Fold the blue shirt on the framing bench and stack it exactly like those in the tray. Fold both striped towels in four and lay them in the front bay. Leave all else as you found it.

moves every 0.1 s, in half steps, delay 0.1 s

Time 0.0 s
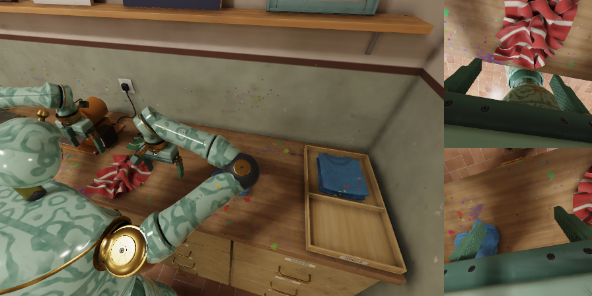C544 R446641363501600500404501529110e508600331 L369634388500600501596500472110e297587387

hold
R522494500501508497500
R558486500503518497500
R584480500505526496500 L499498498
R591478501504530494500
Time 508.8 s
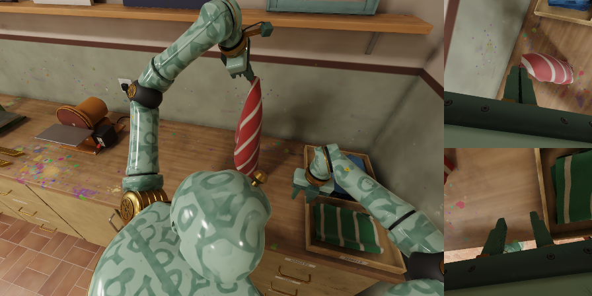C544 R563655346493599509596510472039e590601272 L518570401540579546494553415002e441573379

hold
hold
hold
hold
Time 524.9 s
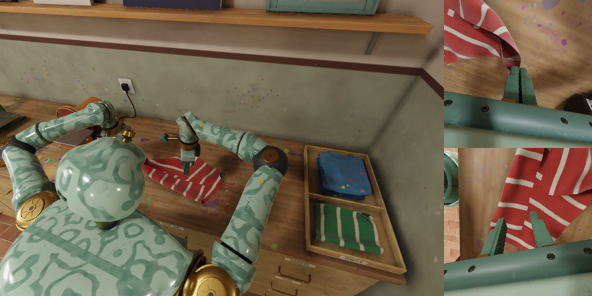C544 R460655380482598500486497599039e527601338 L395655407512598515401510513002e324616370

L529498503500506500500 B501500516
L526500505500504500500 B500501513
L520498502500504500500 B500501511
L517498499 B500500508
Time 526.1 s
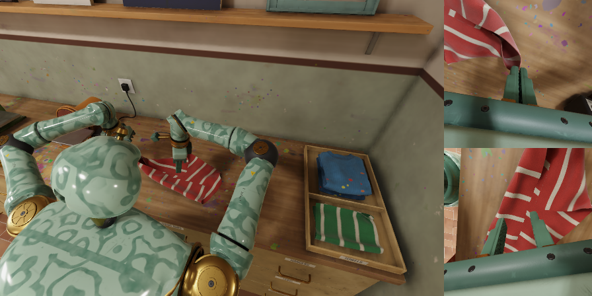C544 R452655383482598499479497598039e522601344 L396655407513598516401511512002e324615369

hold
R498506505501488497500
R496512510504476494500
R493516514506472493500
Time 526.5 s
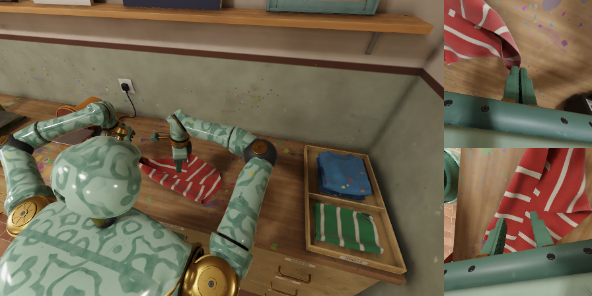C544 R451655383483598499473497596039e522601345 L395655407513598516401511512002e324615369

R493516514506472493497
R495516515504470494500
R495516515504470494500
R493516516507470495500
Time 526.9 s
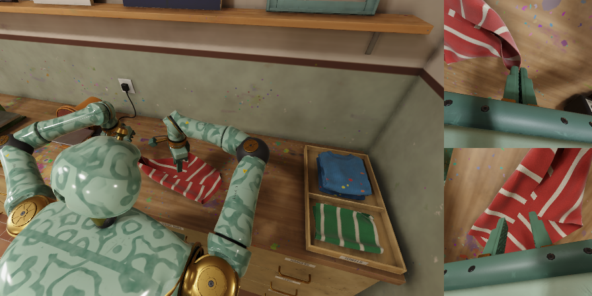C544 R450659387488599498454496588036e517601347 L395655407513598516401511512002e324615369

R493516514507472495500
R495516513504472494500
R493514516504472494497
R493514516506470493500
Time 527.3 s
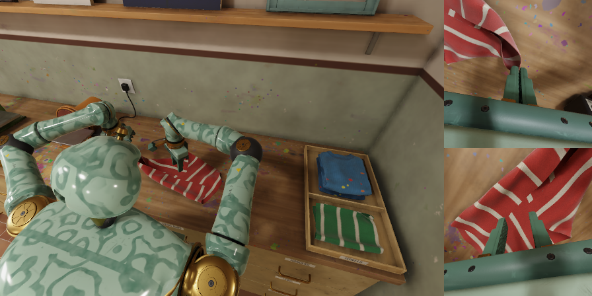C544 R449662389491600500438495578036e513602348 L395655407513598516401511512002e324615369

R493516514506470493500
R495518513504470494500
R495518513501470497500
R495520513501470497500
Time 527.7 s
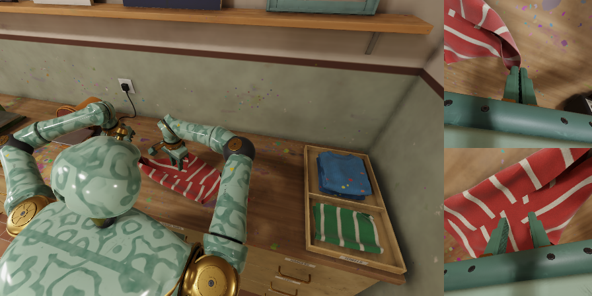C544 R447666393495600501423496563033e508603350 L395655407513598516401511512002e324615369

R492520512500470496500
R492520512500472496500
R492520512500472496500
R495520513500470496500
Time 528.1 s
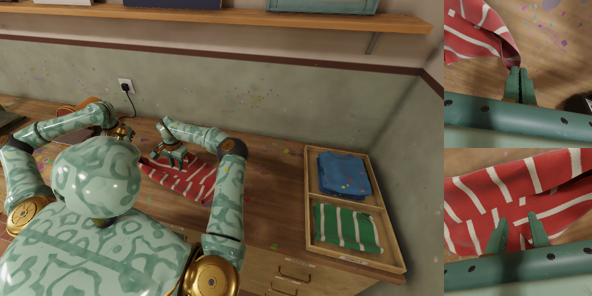C544 R446670396498600500410498543033e503605351 L395655407513598516401511512002e324615369

R494518511501472497500
R497510508502482499500
hold
hold
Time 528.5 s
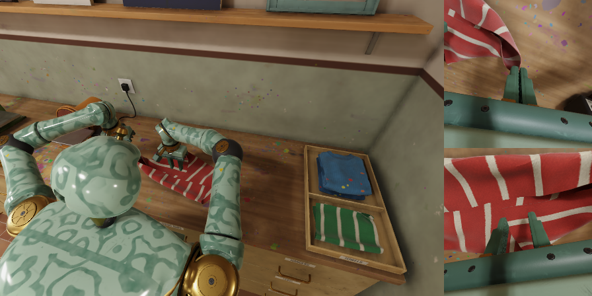C544 R445674398500600500404500528033e500607352 L395655407513598516401511512002e324615369

hold
R506524498500504500500
R509546496500508500500
R507544497
R502522499
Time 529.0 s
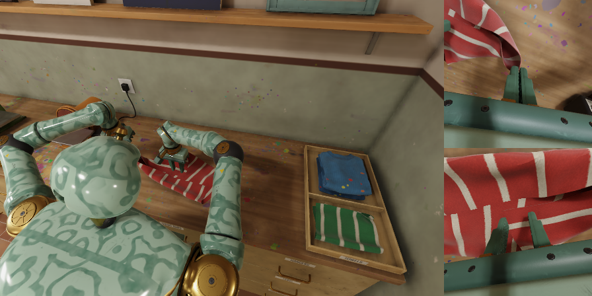C544 R446678398500600500405500530033e501610353 L395655407513598516401511512002e324615369

R499512498
R499510498
R501512497
R502510499
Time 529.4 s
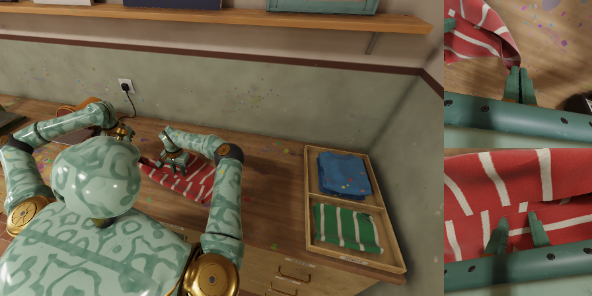C544 R446682398500600500405500531033e501612353 L395655407513598516401511512002e324615369

hold
R499502498500500500497
hold
hold
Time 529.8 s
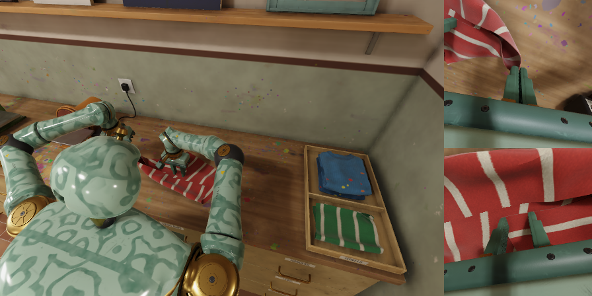C544 R446684398500600500405500531030e501613353 L395655407513598516401511512002e324615369

hold
hold
hold
R500502500500500500497
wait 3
R499502498500500500495
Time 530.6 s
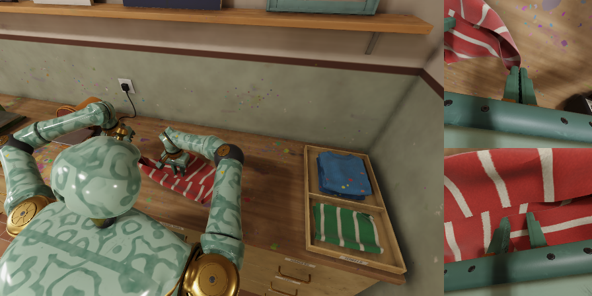C544 R446684398500600500405500531027e501613353 L395655407513598516401511512002e324615369

hold
hold
hold
R500502500500500500496
hold
